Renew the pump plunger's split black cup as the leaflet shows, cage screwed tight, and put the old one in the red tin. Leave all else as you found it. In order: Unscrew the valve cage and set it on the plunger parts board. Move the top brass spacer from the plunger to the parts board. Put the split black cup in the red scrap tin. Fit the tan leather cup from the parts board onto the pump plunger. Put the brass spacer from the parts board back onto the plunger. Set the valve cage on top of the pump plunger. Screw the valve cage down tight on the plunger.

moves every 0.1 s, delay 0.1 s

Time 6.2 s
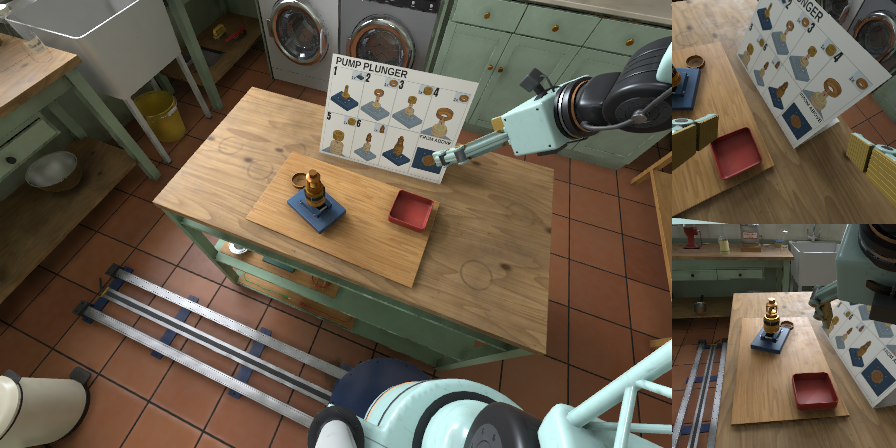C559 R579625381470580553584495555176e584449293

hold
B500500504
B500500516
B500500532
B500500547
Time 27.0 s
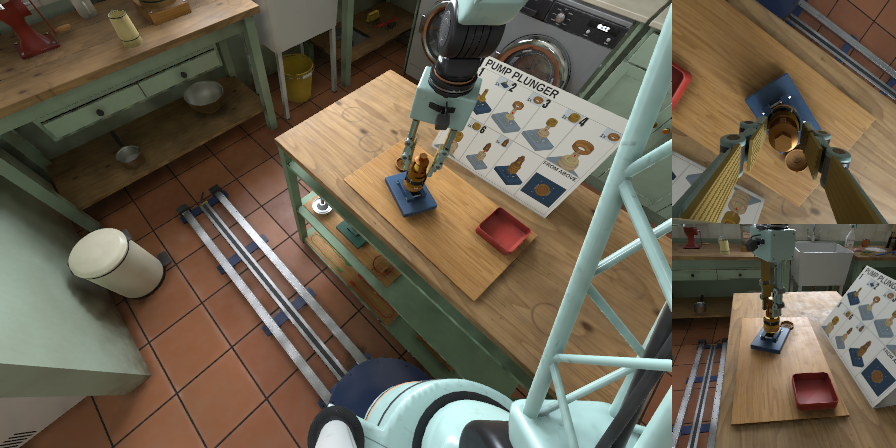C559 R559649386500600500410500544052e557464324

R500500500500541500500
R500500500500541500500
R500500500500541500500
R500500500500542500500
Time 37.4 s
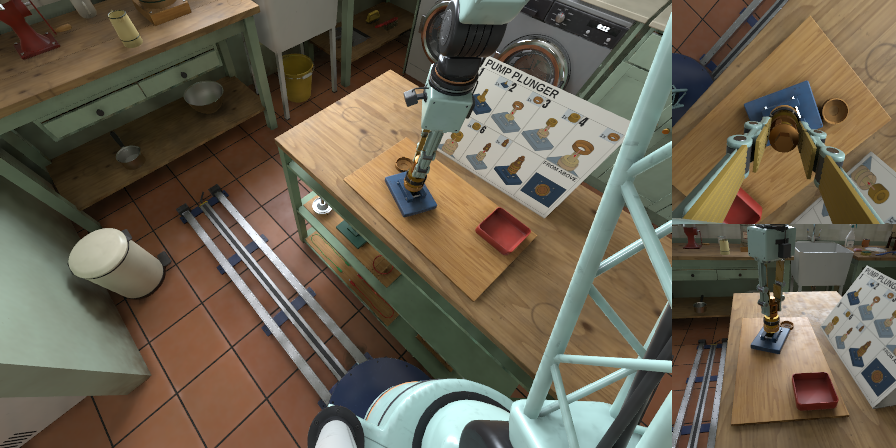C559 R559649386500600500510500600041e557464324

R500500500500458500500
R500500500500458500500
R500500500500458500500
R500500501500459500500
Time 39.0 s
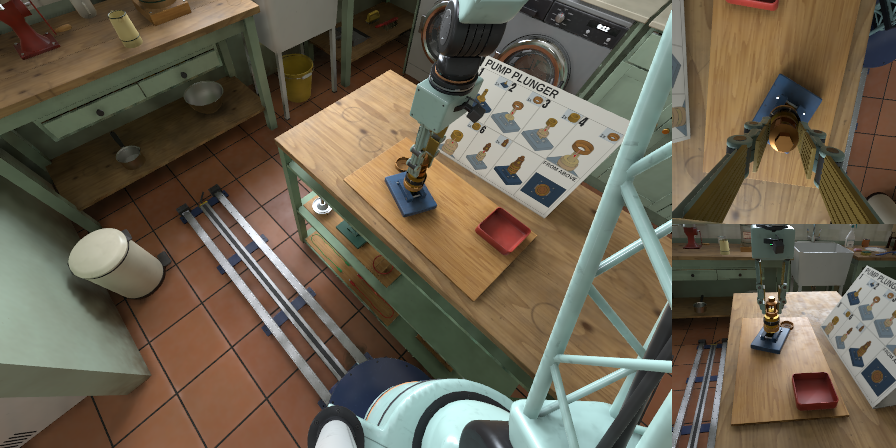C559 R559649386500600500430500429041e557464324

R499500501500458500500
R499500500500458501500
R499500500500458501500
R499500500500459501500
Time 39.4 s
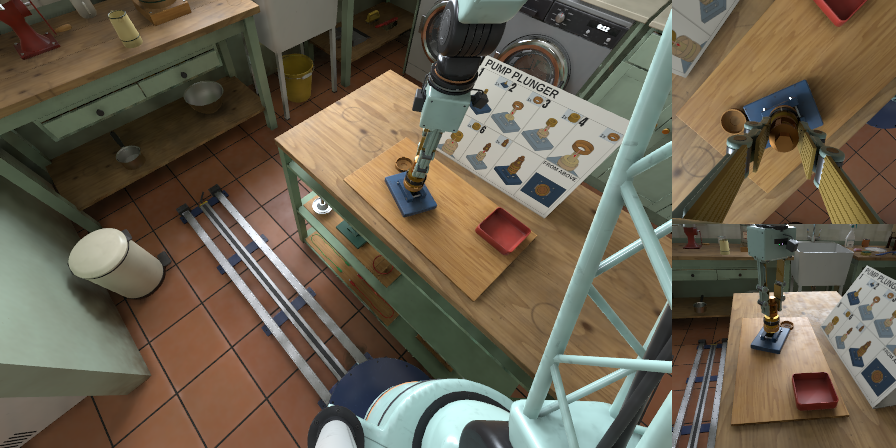C559 R559649386500600500485500401041e557464324

R499500500500459500500
R499500500500458500500
R499500500500458500500
R499500500500458500500
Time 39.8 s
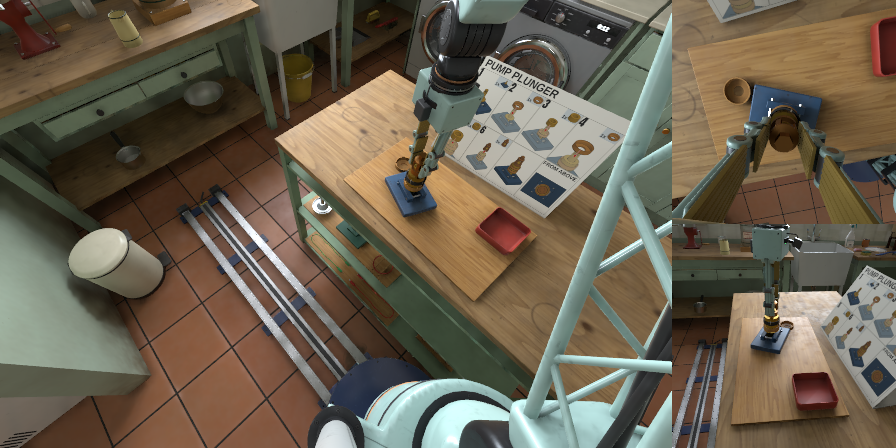C559 R559649386500600500545500411041e557464324

R499500500500459500500
R499500500500459500500
R499500500500458500500
R499500500500463500500
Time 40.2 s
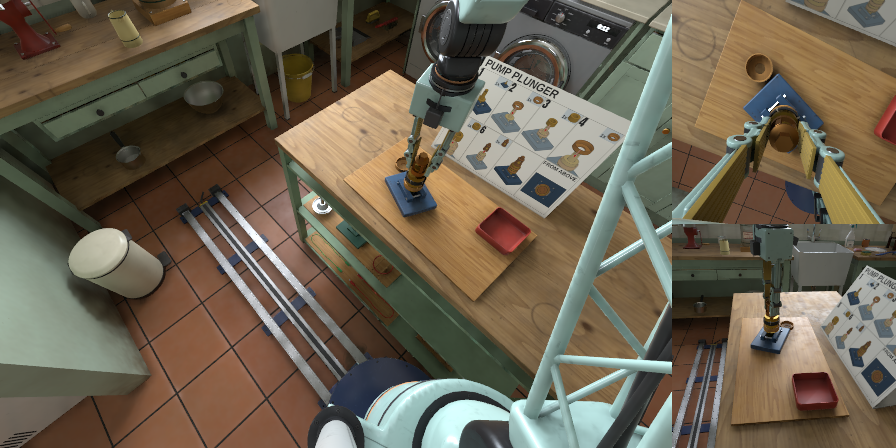C559 R559649386500600500588500452041e557464324

R499500500500479500500
hold
hold
R499500500500500500511
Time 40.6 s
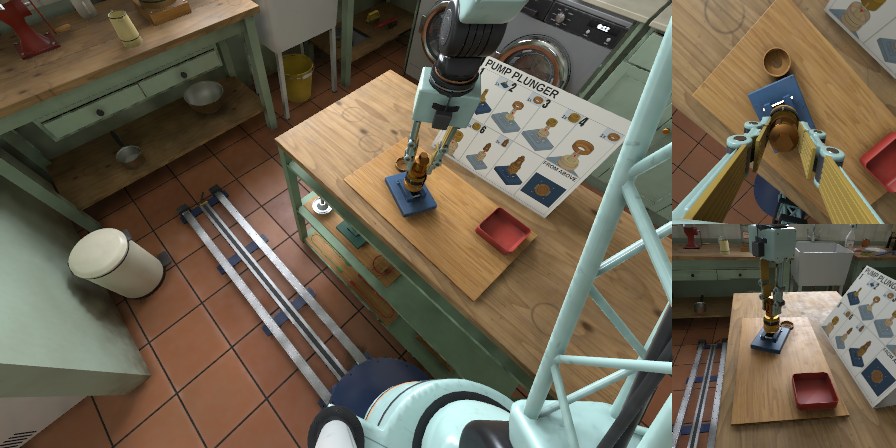C559 R559649386500600500597500477041e557464324

hold
hold
hold
R500500500500501500500
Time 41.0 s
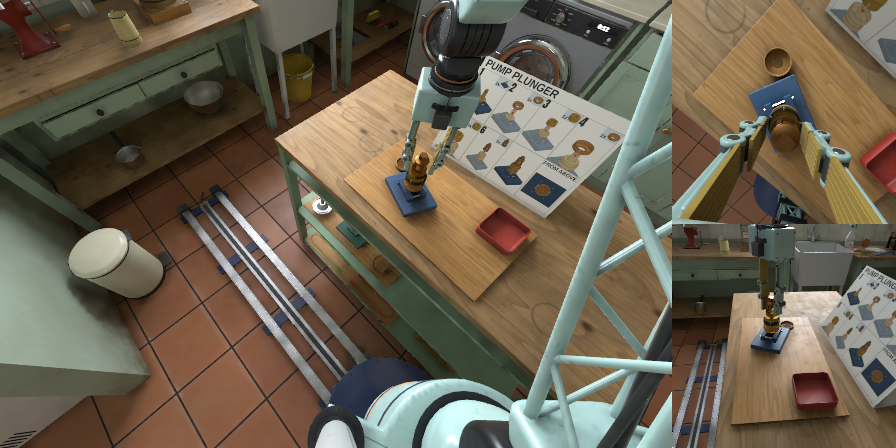C559 R558649386500600500597500478052e557464324

R500500500500513500500
R500500500500529500500
R500500500500539500500
R500500500500542500500
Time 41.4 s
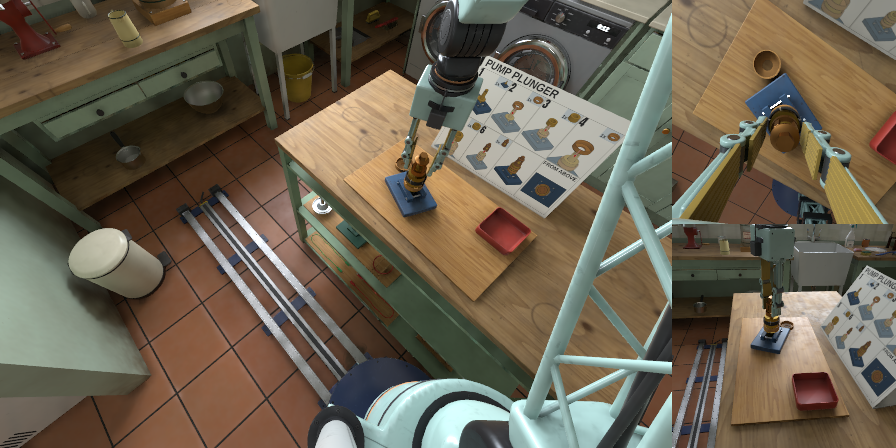C559 R558649386500600500591500459052e557464324

R500500500500542500500
R500500500500541501500
R500500500500541501500
R501500500500542500500
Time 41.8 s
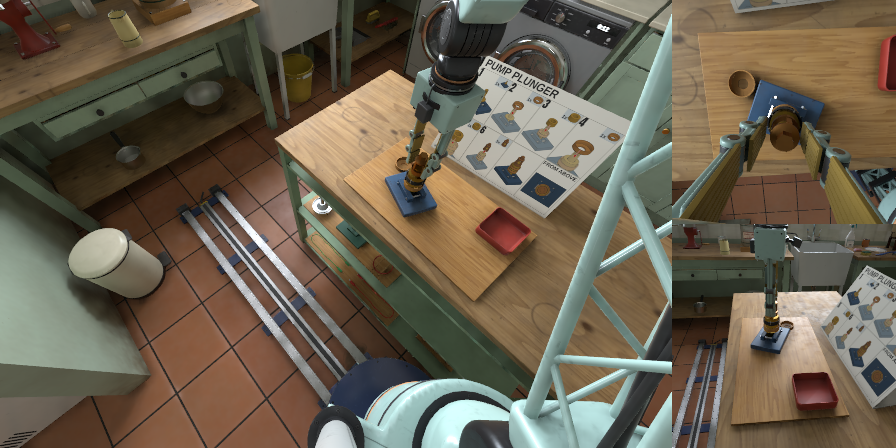C559 R558649386500600500544500410052e557464324

R500500500500542500500
R500500500500541500500
R500500500500541500500
R500500500500542500500
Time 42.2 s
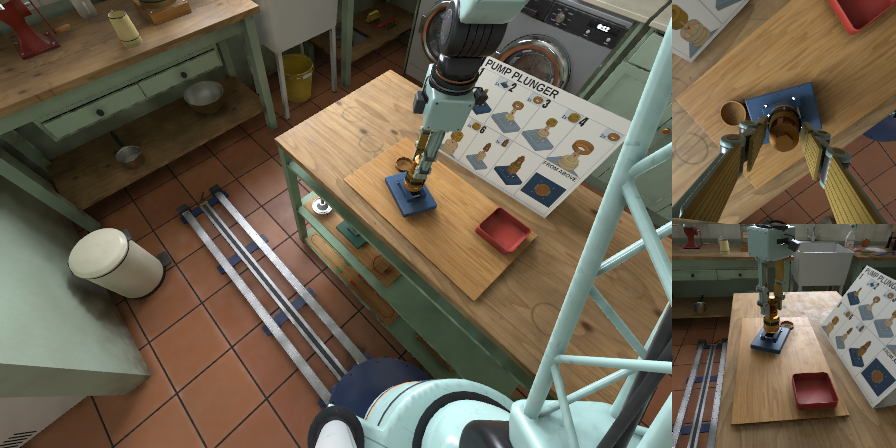C559 R559649386500600500484500401052e557464324

R500500500500541500500
R500500500500541500500
R500500500500541500500
R500500500500542500500
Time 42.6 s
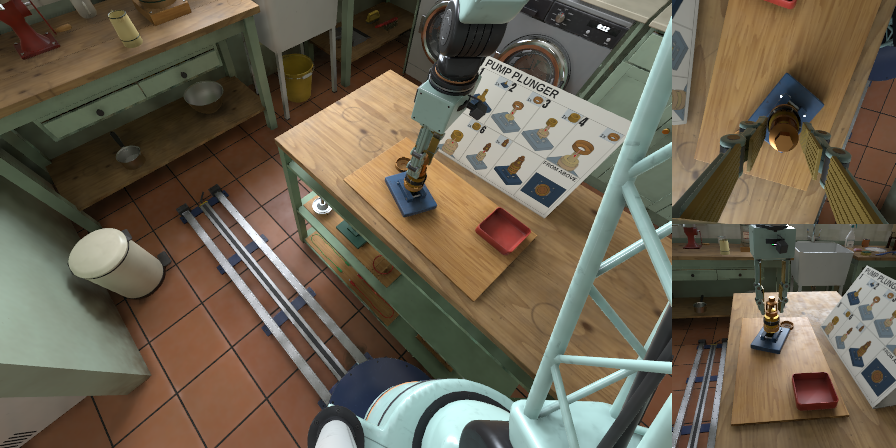C559 R559649386500600500430500429052e557464324

R500500500500542500500
R500500500500542500500
R500500500500541500500
R500500500500541501500
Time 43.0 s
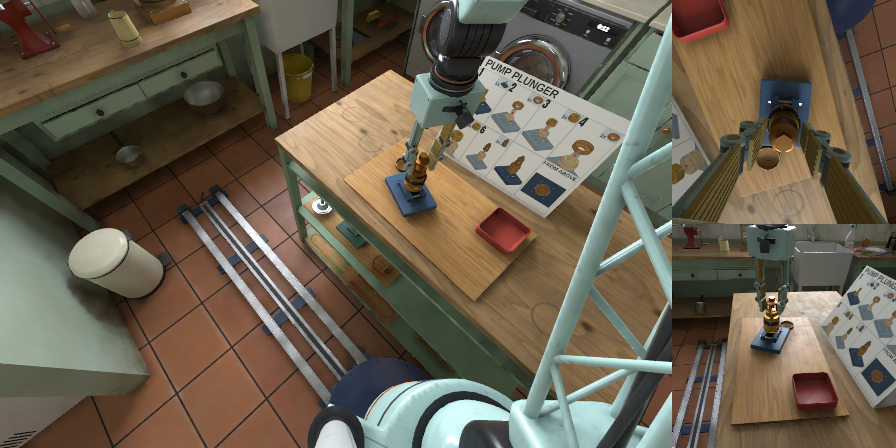C559 R559649386500600500403500476052e557464324

R500500500500541501500
R500500500500542500500
R500500500500541500500
R500500500500541500500
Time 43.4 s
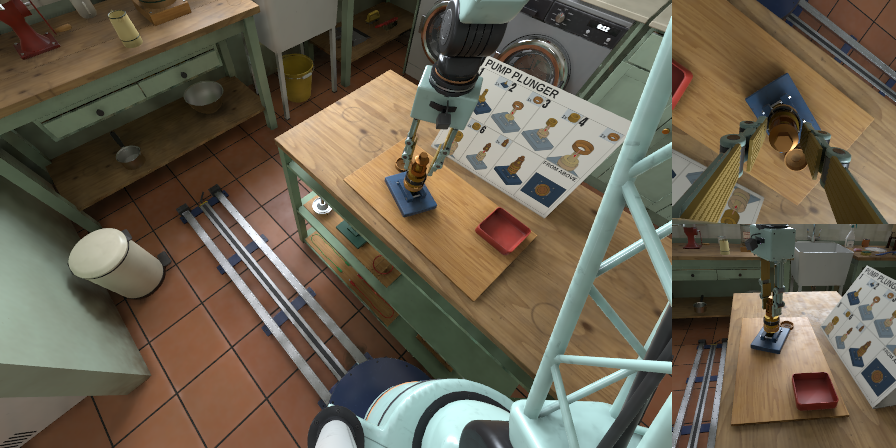C559 R559649386500600500410500543052e557464324

R500500500500542500500
R499500500500542500500
R500500500500541500500
R500500500500541500500
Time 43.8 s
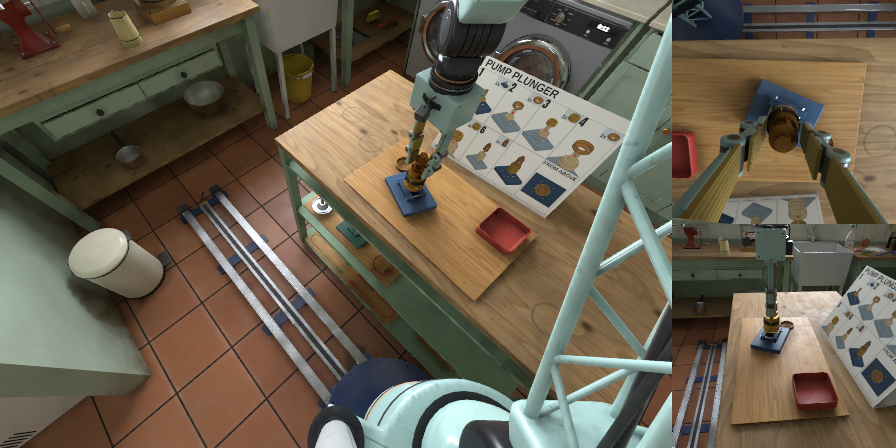C559 R558649386500600500451500587052e557464324

R500500500500542500500
R500500500500542500500
R500500500500541501500
R500500500500541501500
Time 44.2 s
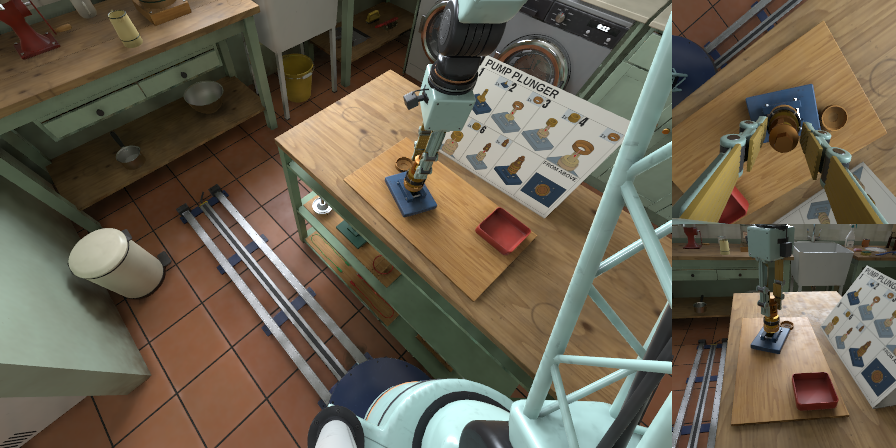C559 R558649386500600500511500599052e557464324

R500500500500535500500
R500500500500519500500
hold
R500500500500500500500
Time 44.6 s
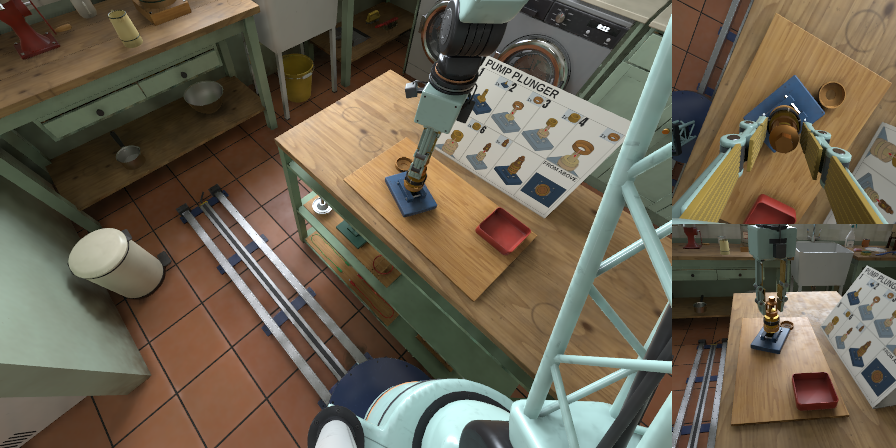C559 R559649386500600500549500587052e557464324

R500500500500500500476
hold
hold
hold
hold
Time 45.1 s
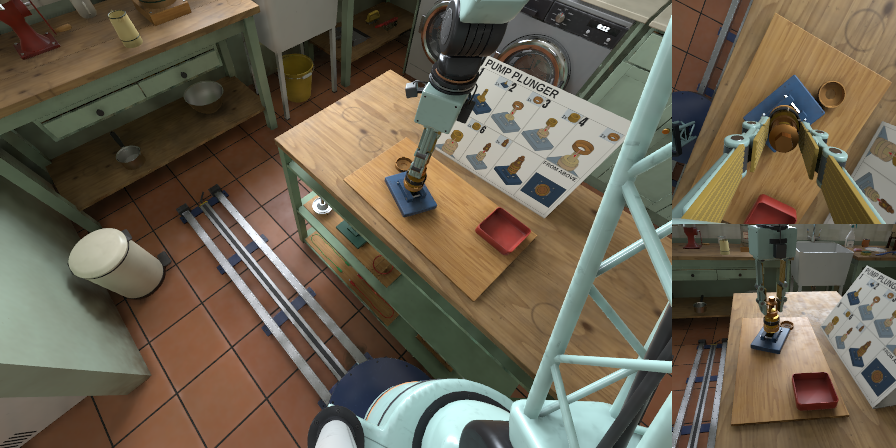C559 R559649386500600500549500587041e557464324

hold
R500500500500493500500
R500500500500477500500
R500500500500464500500
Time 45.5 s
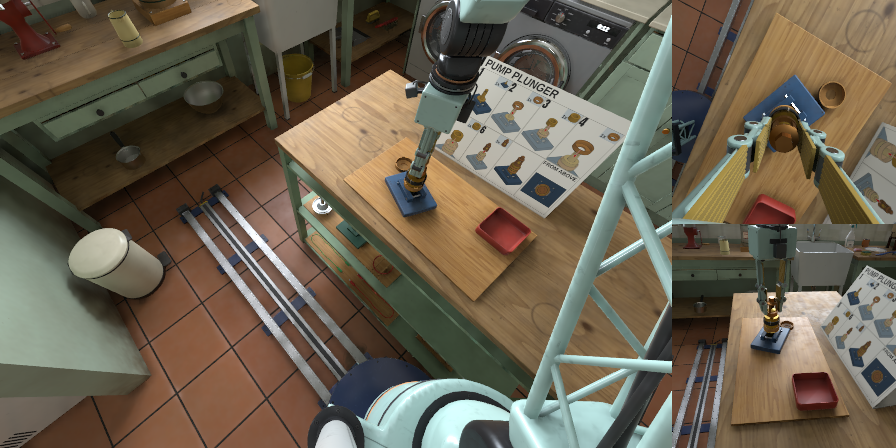C559 R559649386500600500546500589040e557464324

R500500500500459500500
R500499500500459500500
R500499500500459500500
R500499500500458500500
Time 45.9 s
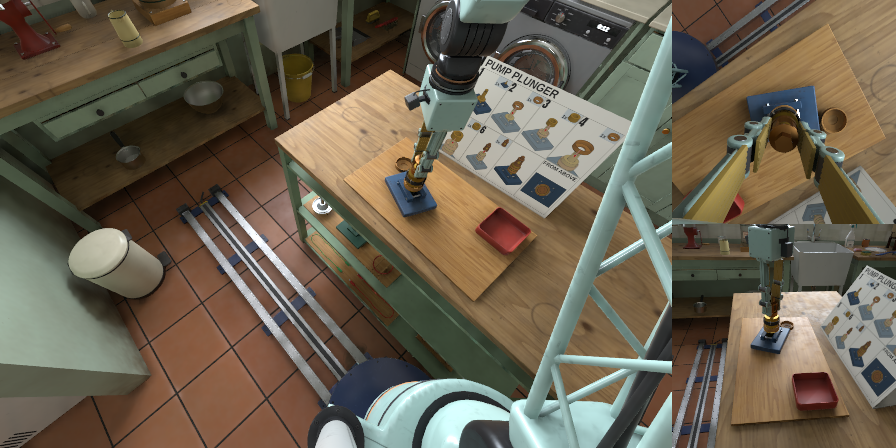C559 R559649386500600500491500600040e557464324

R500499500500458500500
R500499500500459500500
R500499501500459500500
R500499501501458500500
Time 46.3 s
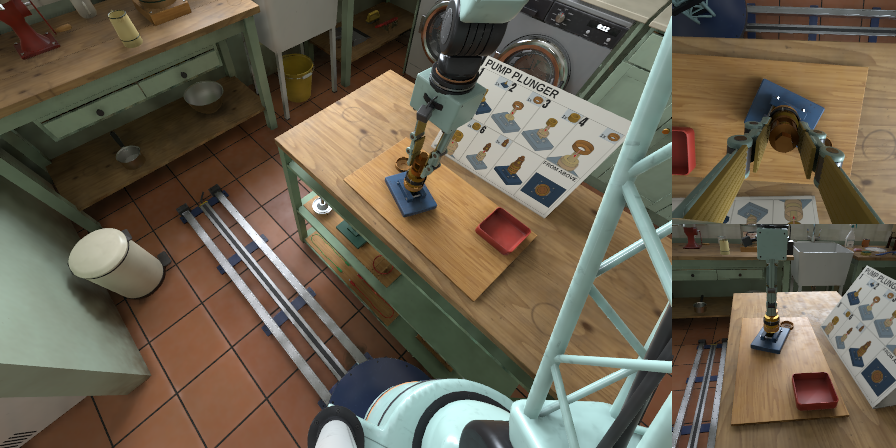C559 R559649386500600500435500576040e557464324

R500499501501458500500
R500499501501458500500
R499498501500458500500
R499498501500459500500
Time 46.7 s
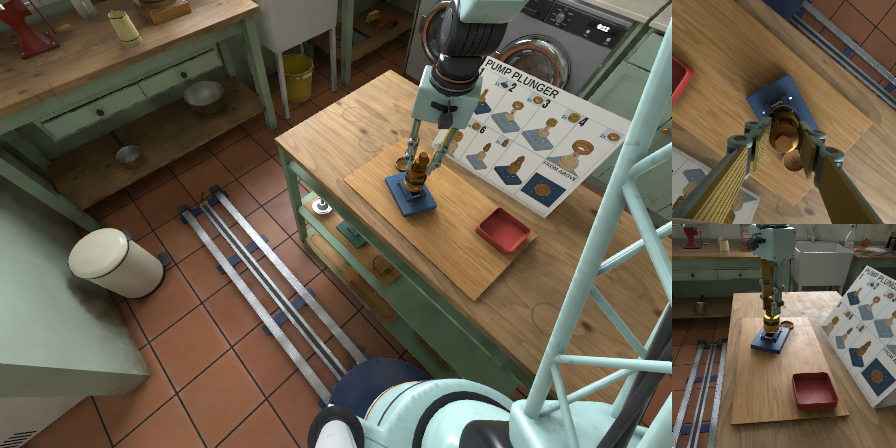C559 R559649386500600500403500524040e557464324

R499498500500459500500
R499498500501459500500
R499498500501458500500
R499498500500458500500
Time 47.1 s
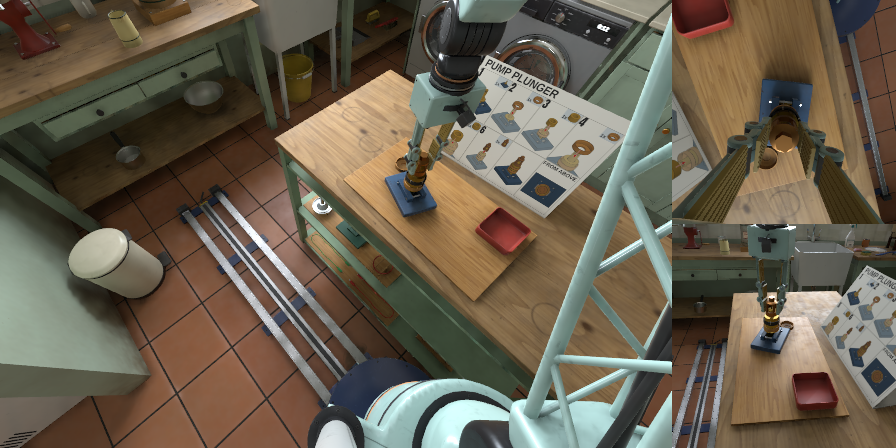C559 R559648386500600500407500464040e557464324

R499498500500459500500
R499498500500459500500
R499498500500458500500
R499498500500458500500
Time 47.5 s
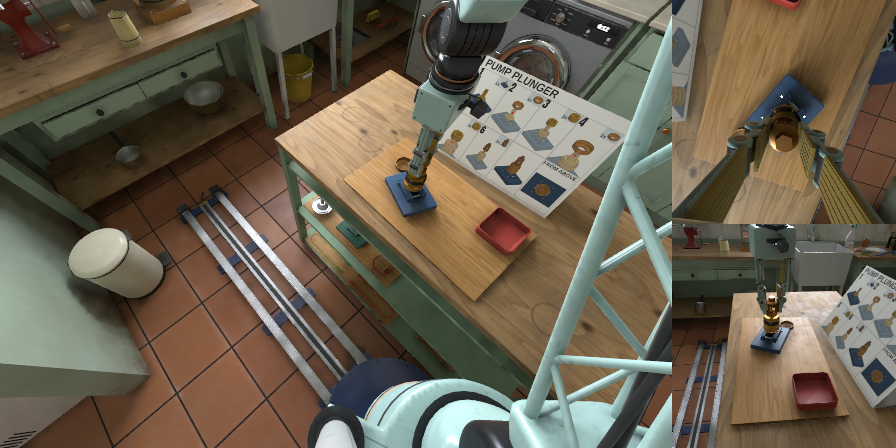C559 R559648386500600500444500417040e557463323

R499498500500458500500
R499497500500458500500
R499497500500459500500
R499497500500459500500
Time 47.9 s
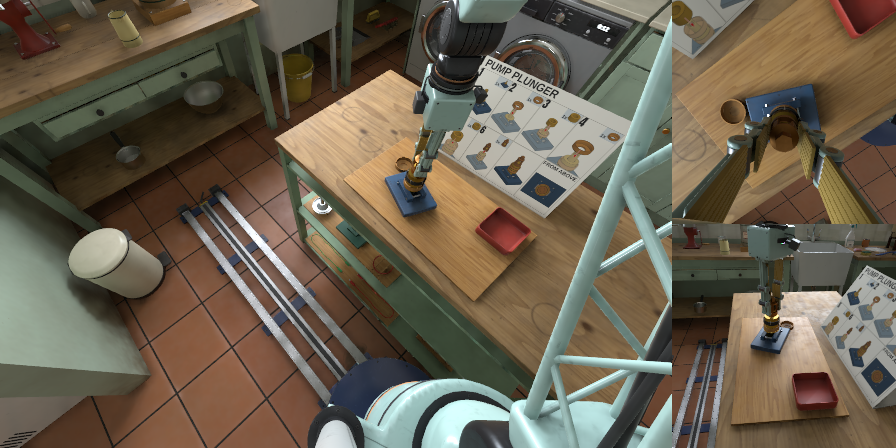C559 R559648386500600500503500400040e557463323

R499497500500458500500
R499497500500458500500
R499497500500459500500
R499497500500459500500
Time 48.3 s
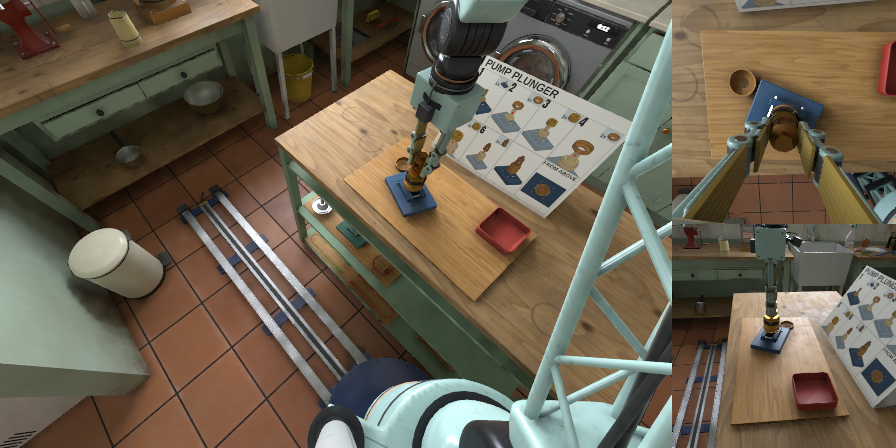C559 R559648386500600500560500420040e557463323

R499497500500458500500
R499497500500460500500
R499497500500474500500
R500497500500490500500
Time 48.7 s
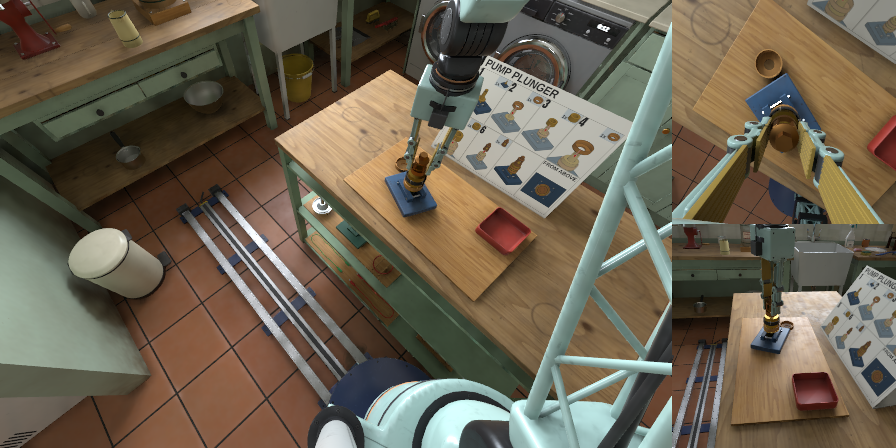C559 R559648386500600500595500469040e557463323

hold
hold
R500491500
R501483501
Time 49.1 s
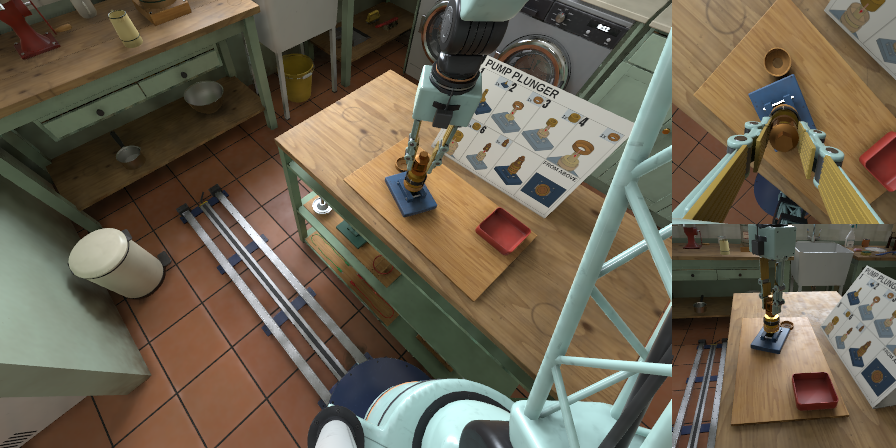C559 R559648386500600500597500478040e557463323

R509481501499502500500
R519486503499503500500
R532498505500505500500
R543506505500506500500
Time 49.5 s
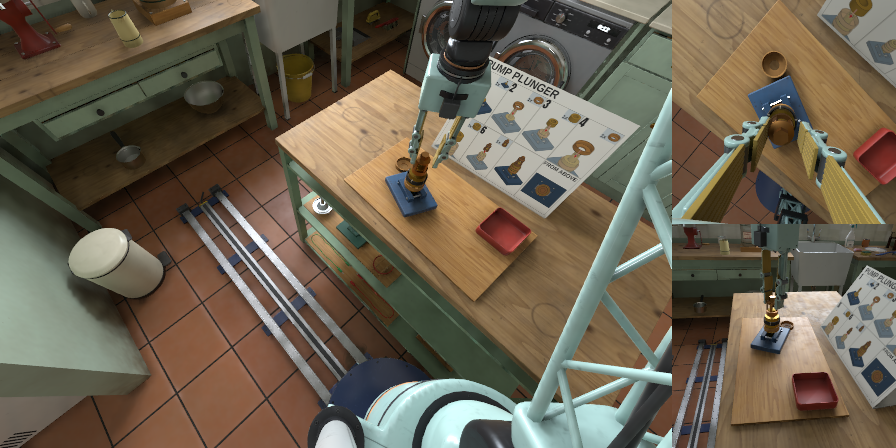C559 R562642386500600500597500475046e559460319

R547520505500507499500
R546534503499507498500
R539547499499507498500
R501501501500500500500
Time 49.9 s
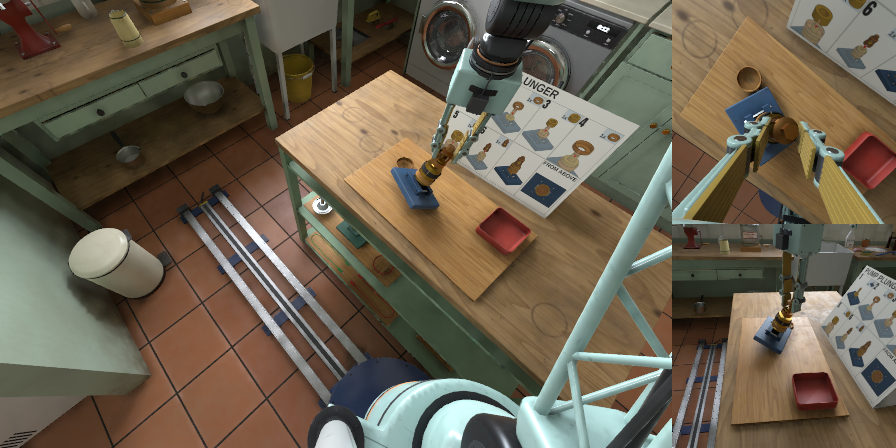C559 R577643391496600502594505467040e570463322

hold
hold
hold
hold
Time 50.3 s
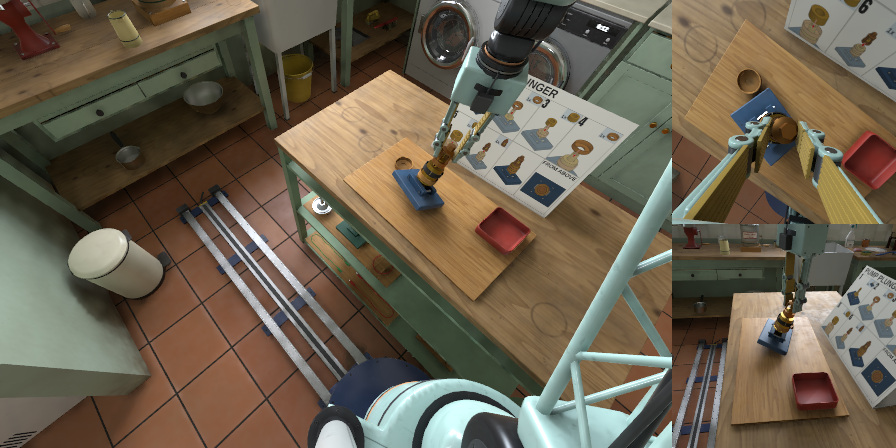C559 R576642391494600502593507465038e570462321

R500504501499501496500
R497504499498503494500
R493505498498504493500
R492506497499503495500
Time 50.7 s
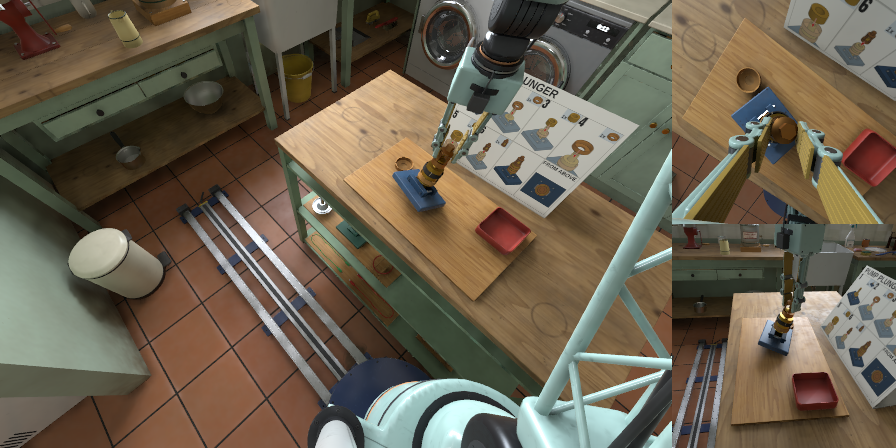C559 R575642390497600501593503464037e568462321

R491506497
R490507496
R489508496499500499500
R489509496
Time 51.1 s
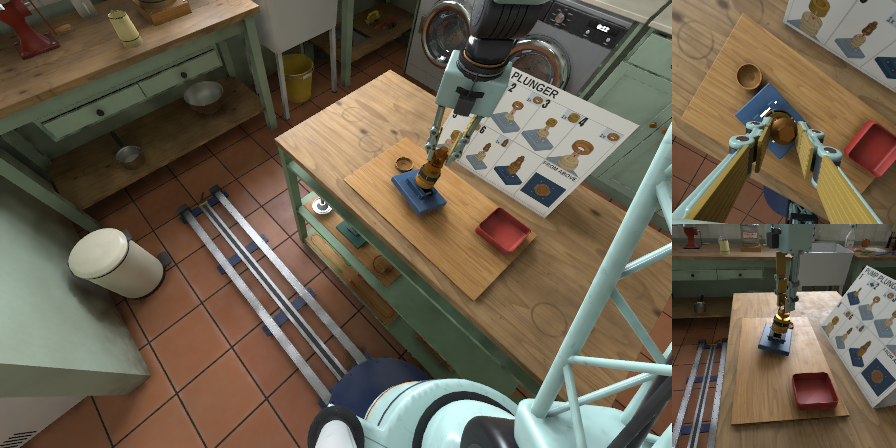C559 R571642388501600501592499461036e563461320

R491509497
R492509498
R494509499
R495508500
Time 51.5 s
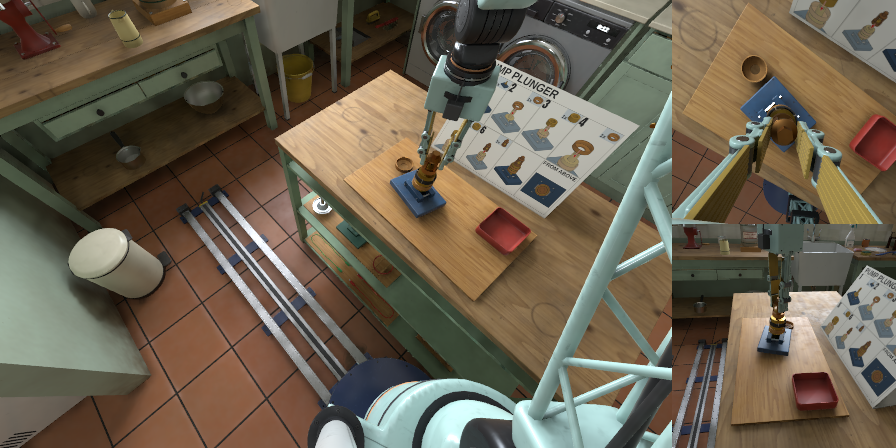C559 R566644386503600499592497461036e560461321

R497508501
R498508502
hold
R500507502
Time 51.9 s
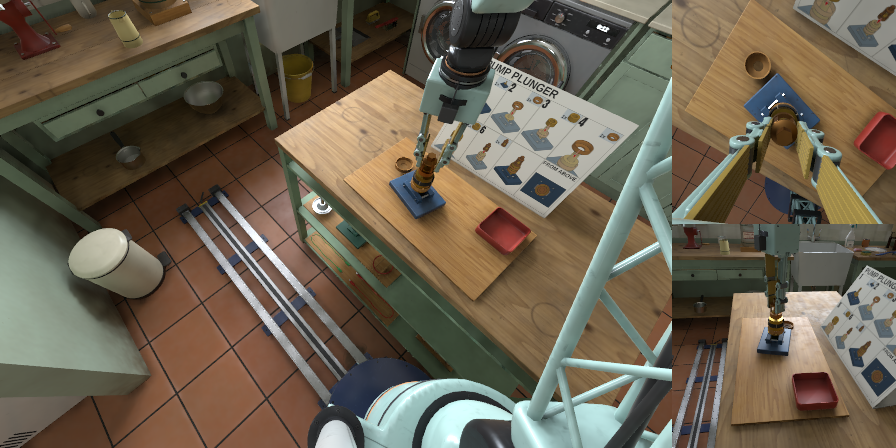C559 R564644385502600500592498461036e559461321

hold
hold
R500507502500500501520
hold
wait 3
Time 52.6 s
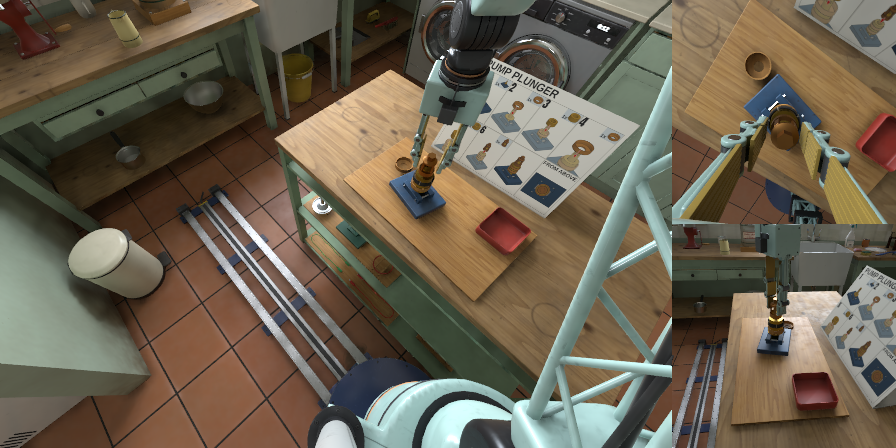C559 R564646385502600499592498461056e559462322

hold
R500500500501509500500
R500500500501526499500
R500500500501538500500
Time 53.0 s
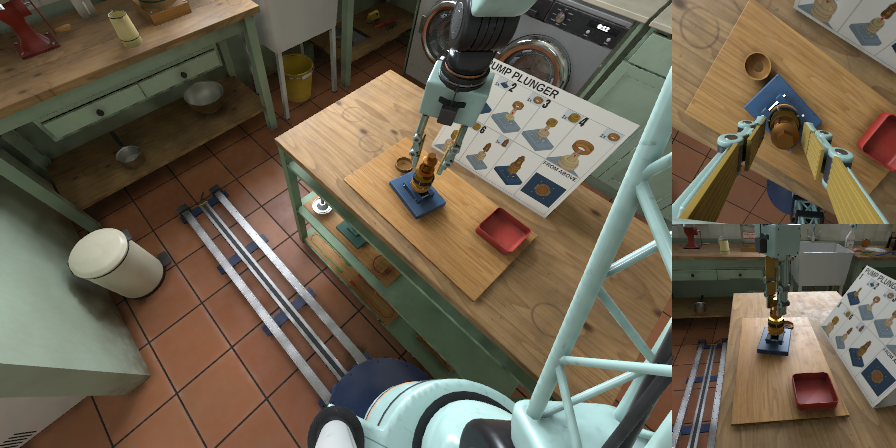C559 R564646385502600500590499457056e559462322

R499501500501542500500
R500500500500542500500
R500500500500542500500
R501500500501542500500
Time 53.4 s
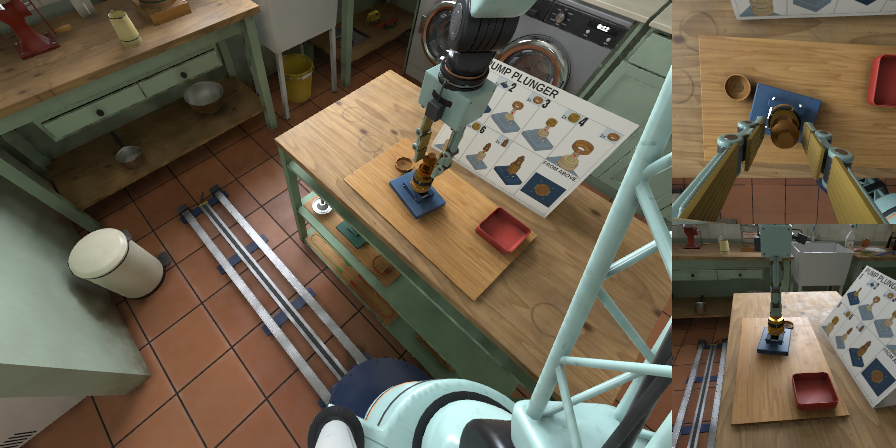C559 R564646385502600500551499414056e559462322

R500500500501542500500
R499500500501541500500
R500501500501542500500
R500500499501542500500
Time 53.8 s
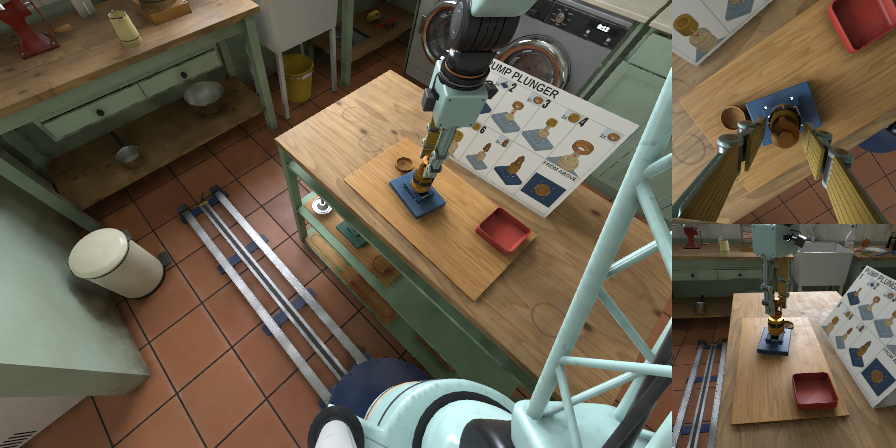C559 R564646385502600500492500400056e559462322

R500500500500542500500
R500500500500541500500
R500500501501541500500
R500500500501542500500
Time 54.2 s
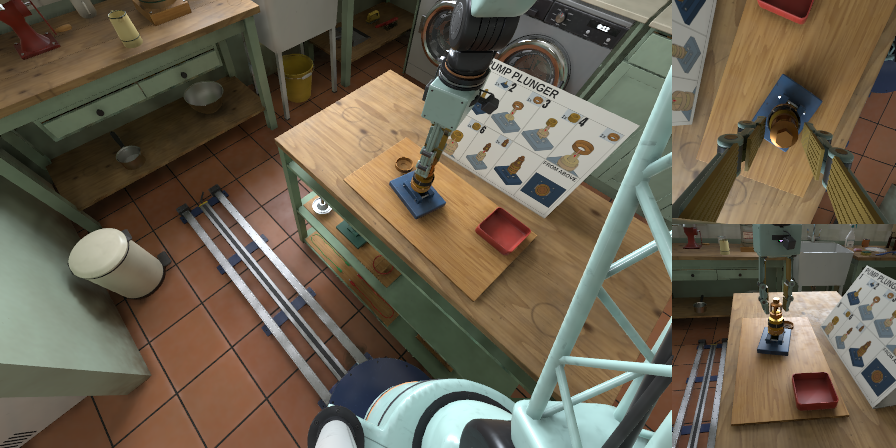C559 R564646385502600500435501424056e559462322

R500500500501542500500
R500500500500542500500
R500500500500542500500
R500500500501541500500
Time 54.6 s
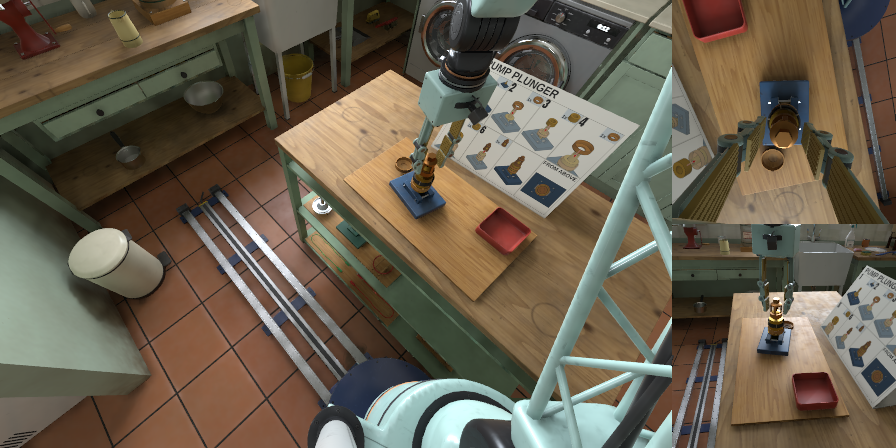C559 R564646385502600500403502476056e559462322

R500501500501531500500
hold
R500500500500503500500
hold
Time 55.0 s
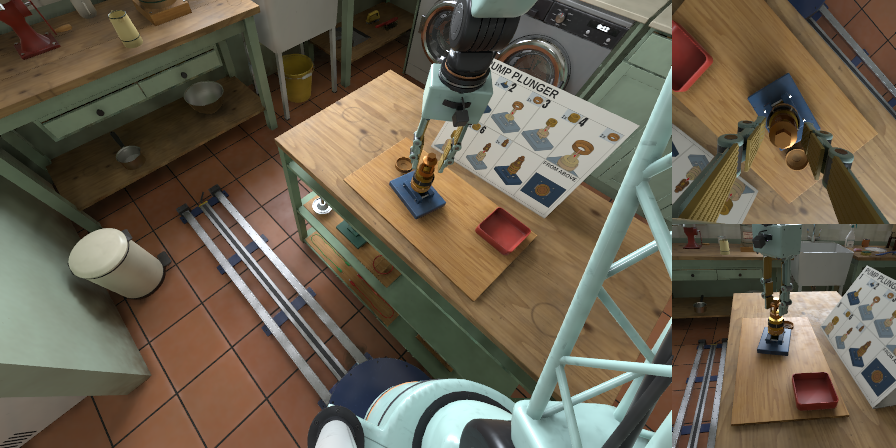C559 R564646385502600500402502519056e559462322

hold
hold
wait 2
R499500501
hold
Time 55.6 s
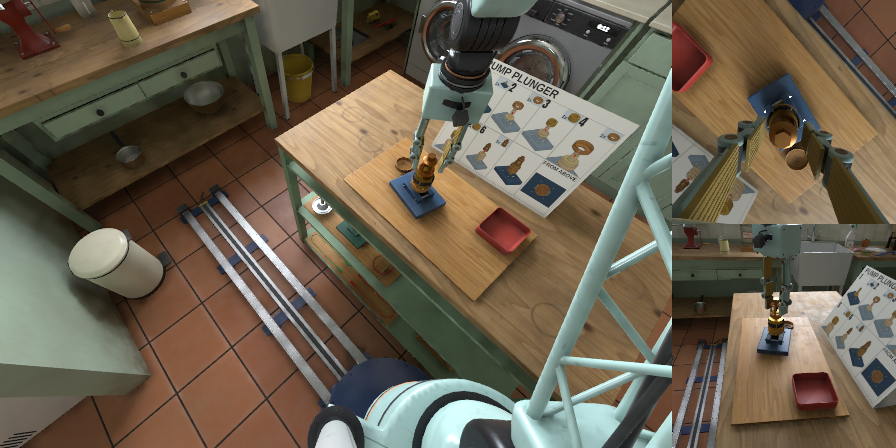C559 R564646385502600500402502519056e559462322

hold
hold
R501503499500508500500
R501505499500516500500
